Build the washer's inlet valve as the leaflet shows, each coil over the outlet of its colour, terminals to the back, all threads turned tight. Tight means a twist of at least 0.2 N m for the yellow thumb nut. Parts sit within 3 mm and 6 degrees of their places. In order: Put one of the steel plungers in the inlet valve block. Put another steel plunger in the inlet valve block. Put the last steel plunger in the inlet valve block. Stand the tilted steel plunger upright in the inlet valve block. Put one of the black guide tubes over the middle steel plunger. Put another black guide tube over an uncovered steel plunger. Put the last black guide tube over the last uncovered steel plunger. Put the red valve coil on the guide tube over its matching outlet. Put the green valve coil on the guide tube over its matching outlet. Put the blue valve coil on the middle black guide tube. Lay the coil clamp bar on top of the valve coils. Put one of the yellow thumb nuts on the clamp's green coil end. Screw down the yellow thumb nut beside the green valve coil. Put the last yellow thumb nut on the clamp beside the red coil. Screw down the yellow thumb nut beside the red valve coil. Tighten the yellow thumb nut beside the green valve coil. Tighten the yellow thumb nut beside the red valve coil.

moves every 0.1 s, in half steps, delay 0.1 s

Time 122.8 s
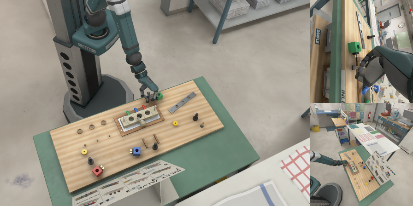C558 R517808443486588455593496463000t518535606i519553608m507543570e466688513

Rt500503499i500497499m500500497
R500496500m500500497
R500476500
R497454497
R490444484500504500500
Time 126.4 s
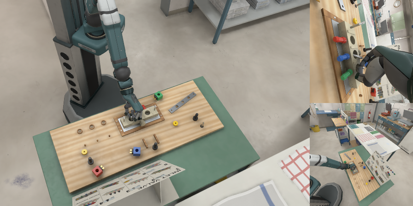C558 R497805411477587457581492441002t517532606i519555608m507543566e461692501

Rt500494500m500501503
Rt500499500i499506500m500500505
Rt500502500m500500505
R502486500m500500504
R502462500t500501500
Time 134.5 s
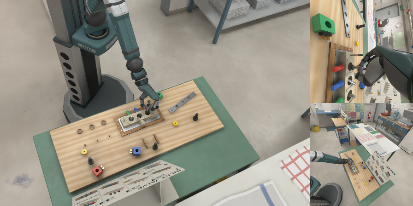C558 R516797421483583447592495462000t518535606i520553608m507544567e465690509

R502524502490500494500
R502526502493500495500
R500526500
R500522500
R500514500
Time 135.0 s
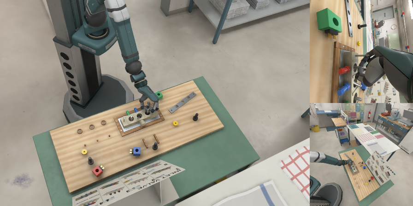C558 R517803421486580442592489462000t518535606i520553608m507544567e467692505

hold
hold
hold
hold
hold
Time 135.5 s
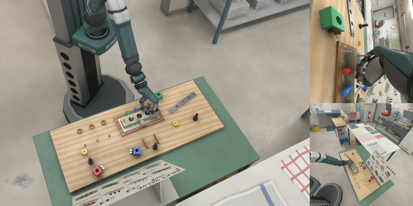C558 R517804421486580442592489462000t518535606i520553608m507544567e468693504

hold
hold
hold
hold
Rt501502499i500497498m500500499
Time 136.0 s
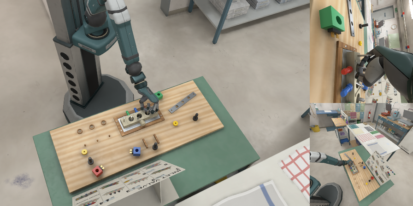C558 R517804421486580442592489462000t518535606i520553608m507544567e468693504

Rt501501500i500498499
Rt500499500i500501500m500500501
Rt499497500i500503500m500500501
Rt500495501i500504500
Rt499492500i499511499m500500502
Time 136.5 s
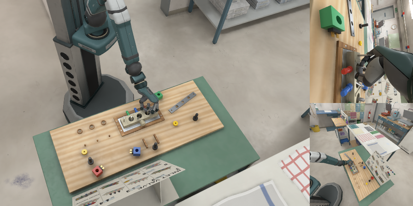C558 R517804421486580442592489462002t518533606i519556609m507544567e468693504

Rt500497500i498511499m500500504
Ri498509499m500500505
Ri499502500m500500504
R495488495502502502500i500498500m500500503
R487472487509506502500
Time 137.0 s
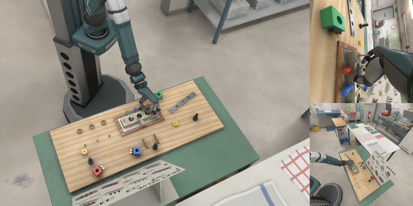C558 R517804421486580442592489462012t518529606i517567608m507544573e467692505

R471470472518512506500i500498500
R454484459529516512500
R449492456529516512500
R455496463525514509500
R469496478516510507500
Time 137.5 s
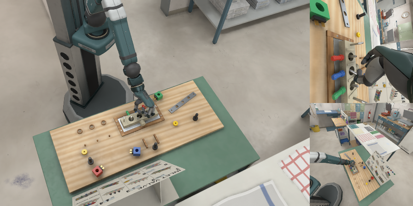C558 R507800413474588461587504451010t518529606i518565608m507544574e463692503

hold
hold
R500500500500500500500
hold
hold
R500510500
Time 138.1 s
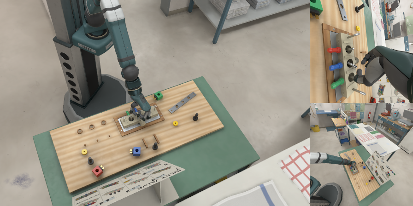C558 R504800412471590467586509449010t518529606i518565608m507544574e463692502

R500520498
R500526498
R500524498
R500516500
hold
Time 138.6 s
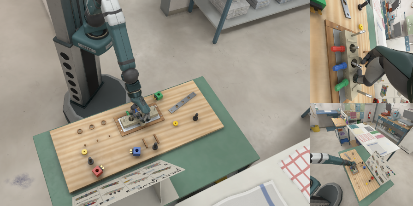C558 R504805411471590466586509449010t518529606i518565608m507544574e464695499

R500502502
Rt500502500i500498500
Rt500504500i501495500
Rt500504500
Rt500503500i500495500
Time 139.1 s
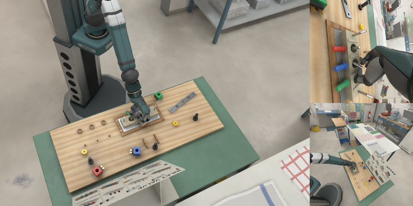C558 R504805412471590466586509449005t518532606i518561608m507544574e464695499

Rt500502500i500495500
Rt500502500i500495500
Rt500497500i501495500
Ri501495500
Rt500499500i500499500
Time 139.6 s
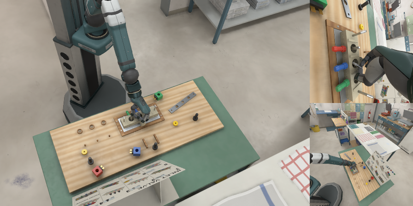C558 R504805412471590466586509449002t517532606i519554608m507544574e464695499

Rt500503499i500499499m500500499
Ri500500499m500500497
Rt500503499i500499499
Ri500498499m500500497
Rm500500497
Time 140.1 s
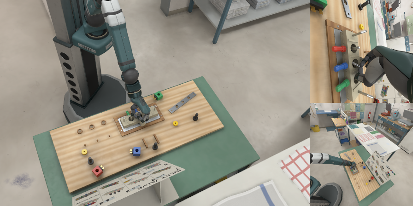C558 R504805412471590466586509449000t517535606i519554607m507544571e464695499

Rt500501500
hold
R500498500
R500494502
R501494506
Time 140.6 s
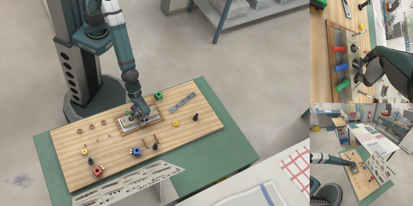C558 R504805412471590466586509449000t517535606i519554608m507544569e464694500

R504496507498498500500
R504494507498498498500
R502492508497500497500
R502492508495502495500
R502492508495502495500
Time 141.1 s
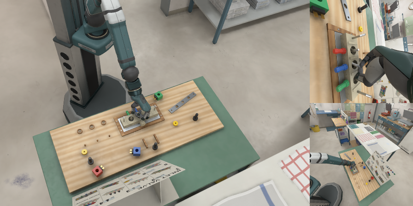C558 R505803414473589464586506449000t517535606i519554608m507544569e464693502

R504492509495502495500
R504490509494502493500
R504490509494502493500
R502492510495502495500
R504494509495502495500
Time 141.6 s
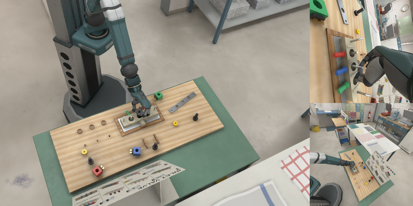C558 R506801416477589460585499448000t517535606i519553607m507544568e463691505

R505496511495500495500
R504496507495500497500
hold
R500498498
R497494495500502500500
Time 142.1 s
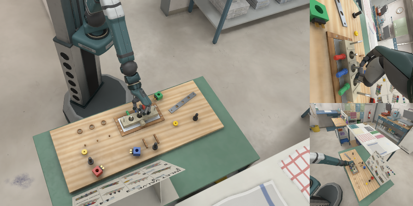C558 R507800417479588457585495448000t517535606i519553607m507544568e462690506

R497490495
R497488497
R500488498t500502499
R500488498
hold
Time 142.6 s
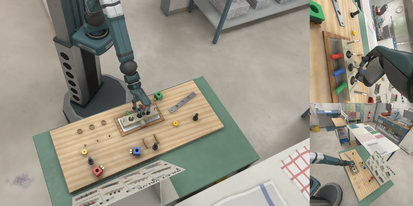C558 R506797416479588458585495447000t517535606i519553607m507544568e461689507

R500496500
hold
R500500500
hold
R500500502492496502500
R501500504482488504500
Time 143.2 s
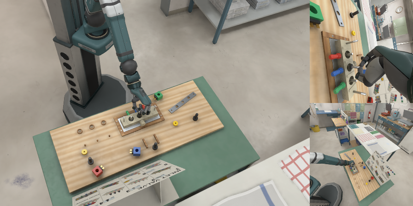C558 R506797416479587456585494448000t517535606i519553607m507544568e461689508

R501500506475484506500
R501500506473484508500
R501502506473484508500
R501502506473486508500
R501502504479490505500
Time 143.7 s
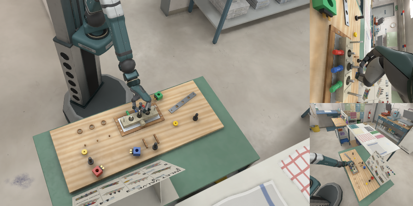C558 R507796417482573434592489463000t517535606i519553607m507544568e462689508

hold
R500500500
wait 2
R500504500
R500512500496498501500
R500520500
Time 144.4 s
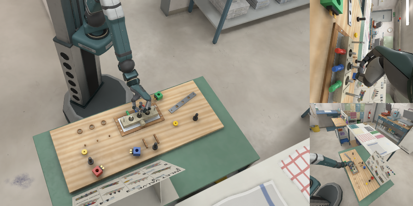C558 R507797417483570430593488465000t517535606i519553607m507544568e463690506

R500526502
R500526500
R500522500
R500514500
hold
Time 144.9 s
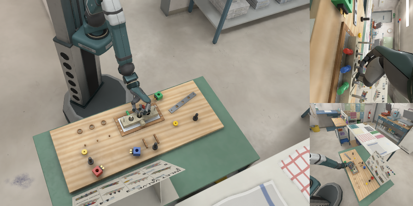C558 R507803417483568429593488466000t517535606i519553607m507544568e465693503

hold
Ri500499500
Rt500501500
Rt500498500i500502500
Rt500495501i500504499
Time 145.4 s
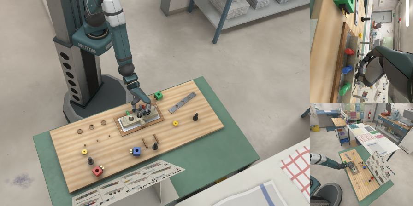C558 R507803417483568429593488466000t517535606i519554608m507544568e465693503

Rt500493500i499510500m500500501
Rt500496500m500500502
Ri499506500m500500504
Rm499500504
R500494500
